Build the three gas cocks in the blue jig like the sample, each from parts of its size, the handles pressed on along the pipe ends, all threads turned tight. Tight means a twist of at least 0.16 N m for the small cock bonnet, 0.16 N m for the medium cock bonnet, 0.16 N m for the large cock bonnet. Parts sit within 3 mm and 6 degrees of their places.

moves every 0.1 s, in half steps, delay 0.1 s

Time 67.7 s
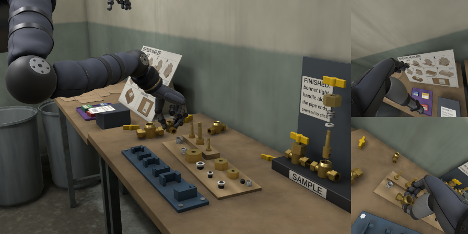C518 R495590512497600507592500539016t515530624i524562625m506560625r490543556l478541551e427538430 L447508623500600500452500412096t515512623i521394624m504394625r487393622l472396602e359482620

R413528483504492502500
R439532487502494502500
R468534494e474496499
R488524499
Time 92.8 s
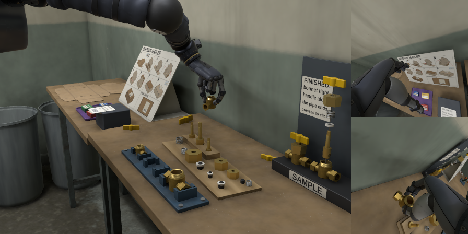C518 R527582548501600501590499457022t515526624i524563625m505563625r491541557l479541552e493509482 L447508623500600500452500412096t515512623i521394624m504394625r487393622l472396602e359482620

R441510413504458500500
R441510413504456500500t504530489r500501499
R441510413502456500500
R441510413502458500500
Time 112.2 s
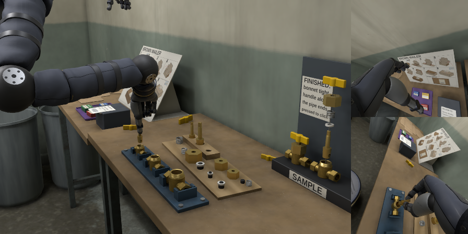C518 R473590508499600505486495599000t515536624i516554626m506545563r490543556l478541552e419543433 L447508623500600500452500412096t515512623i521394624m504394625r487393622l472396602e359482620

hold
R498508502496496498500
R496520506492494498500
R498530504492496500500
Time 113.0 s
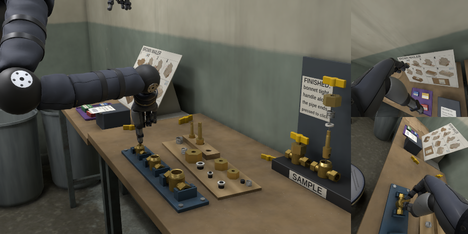C518 R472598508499600500483499599000t515536624i516554626m506545563r490543556l478541552e420544435 L447508623500600500452500412096t515512623i521394624m504394625r487393622l472396602e359482620

R500504500
Rt502509498
hold
Rt501506498i501494498
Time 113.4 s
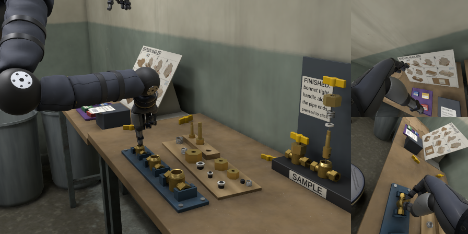C518 R472600508499600501483499599000t515536624i516554626m506545563r490543556l478541552e420545435 L447508623500600500452500412096t515512623i521394624m504394625r487393622l472396602e359482620

Rt500502499i500498499
Rt500499500i500501500
Rt500498500i500502500
Rt500496500i500503500
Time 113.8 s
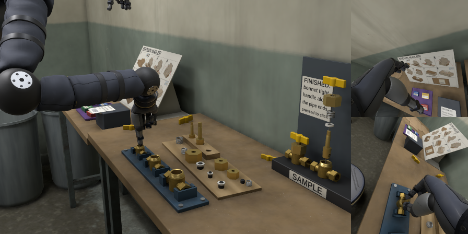C518 R472600508499600501483499599000t515535624i516555626m506545563r490543556l478541552e420545435 L447508623500600500452500412096t515512623i521394624m504394625r487393622l472396602e359482620

Rt500495500i500504500
Rt500493500i499509500m500500502r500499502l500499502
Rt500497500m500499507r500497504l500498506
Rm500499505r500498506
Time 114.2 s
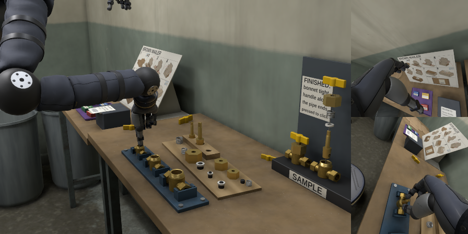C518 R472600508499600500483499599008t515530624i516560626m506545564r490543557l478541552e420545435 L447508623500600500452500412096t515512623i521394624m504394625r487393622l472396602e359482620

Rr500499503l501500503
Rm500499504r500500502l501500502
Rr500500502
R500496500l500500502
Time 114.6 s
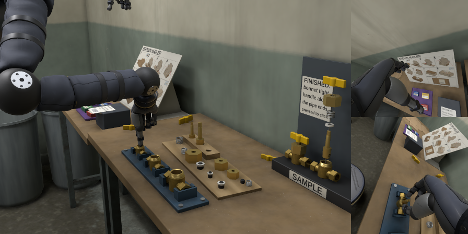C518 R472600508499600500483499599011t515528624i515565626m506543569r490541562l479539557e420545435 L447508623500600500452500412096t515512623i521394624m504394625r487393622l472396602e359482620

R500482500m500500502r500500502
R500464500r500500502l500500501
R502452502m500501502r500500502
R508448508500498500500
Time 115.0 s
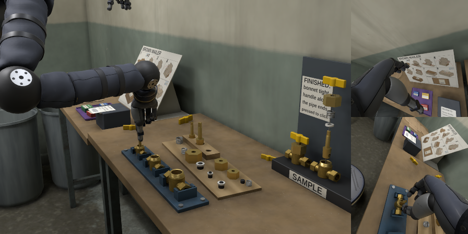C518 R473596508499600500483499599010t515529624i515565626m506543573r490540565l478539559e421544434 L447508623500600500452500412096t515512623i521394624m504394625r487393622l472396602e359482620

R537466522502490500500
R566488540504482500500
R583500549502480500500
R587504551502480502500
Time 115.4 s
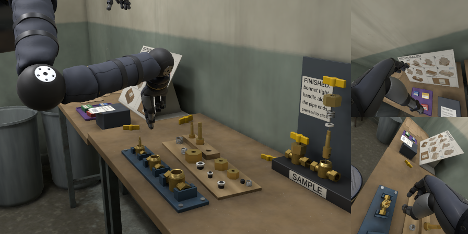C518 R482588515499600502474498597011t515529624i515565626m506544574r490540566l478539559e433543436 L447508623500600500452500412096t515512623i521394624m504394625r487393622l472396602e359482620

R585504551504480502500
R581502550504480500500
R577500548502480500500
R573500544502482500500
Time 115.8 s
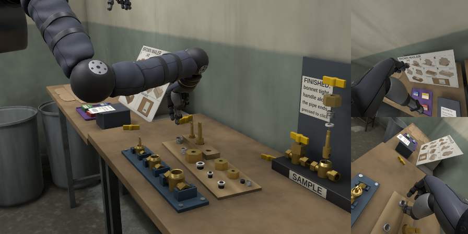C518 R498589525498600504461496592011t515529624i515565626m506544574r490540566l478539559e456543448 L447508623500600500452500412096t515512623i521394624m504394625r487393622l472396602e359482620

R558502535502486500500
R539502524502490500500
R519500511
R504498504502498498500
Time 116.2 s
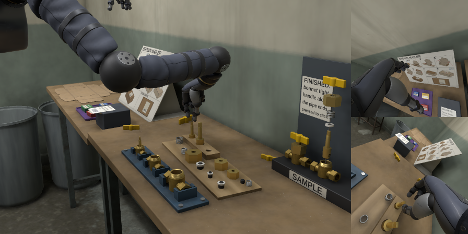C518 R512590533496600505451494587011t515529624i515565626m506544574r490540566l478539559e469541460 L447508623500600500452500412096t515512623i521394624m504394625r487393622l472396602e359482620

R498498500
hold
R500502500
R500512500
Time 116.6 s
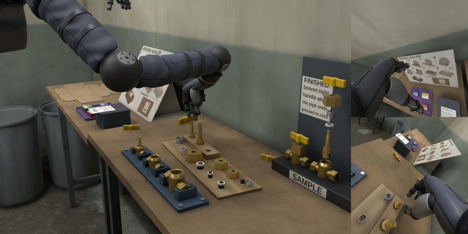C518 R512589533497600505450494587011t515529624i515565626m506544574r490540566l478539559e469540461 L447508623500600500452500412096t515512623i521394624m504394625r487393622l472396602e359482620

R500522500
R498526500
R498528500
R498528500
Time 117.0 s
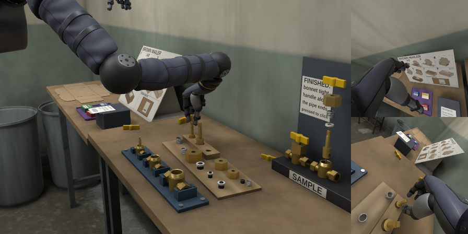C518 R512594534497600505450494587011t515529624i515565626m506544574r490540566l478539559e469542462 L447508623500600500452500412096t515512623i521394624m504394625r487393622l472396602e359482620

R500522502
R500512500
R500504500
hold
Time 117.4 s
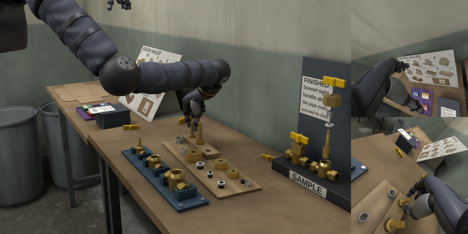C518 R512598534497600505450494587011t515529624i515565626m506544574r490540566l478539559e468543463 L447508623500600500452500412096t515512623i521394624m504394625r487393622l472396602e359482620

hold
Rt500504500i500495500
Rt500505500i500494500
Ri501494500
Rt500504500i501493500
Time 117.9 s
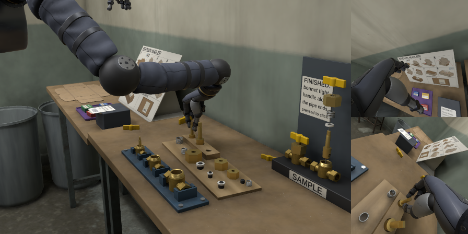C518 R512598534497600505450494587005t515532624i515561626m506544574r490540566l478539559e468543463 L447508623500600500452500412096t515512623i521394624m504394625r487393622l472396602e359482620

Rt500504500i501494500
Rt500504500i501493500
Rt500501500i500496499
Rt500505498i501492497m500500499r500500499l501500499
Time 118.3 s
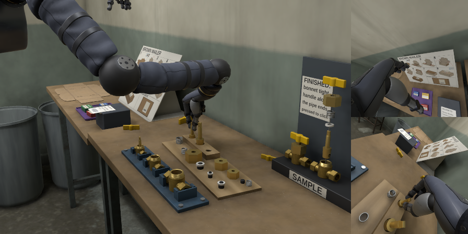C518 R512598534497600505450494587000t515535625i516556627m506544574r490540566l478539559e468543463 L447508623500600500452500412096t515512623i521394624m504394625r487393622l472396602e359482620

Rt501510496i502489495m500500497r500500497l501500497
Rt501511496i502490496
R500496500t501512497m500500497r500500497
R498484500i501490497m500500497r500500497l501500498
